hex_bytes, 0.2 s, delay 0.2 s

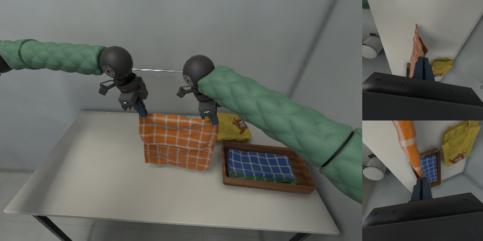R 126 407 492, 36 93 13, 14 -19 97, 3. L -130 406 528, 23 96 15, 14 -18 97, 3. Base. Camera 745, 1 64 77, 100 -2 0

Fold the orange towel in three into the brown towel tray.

62282C7E8800800800F356318237A97E4805806F27800800800
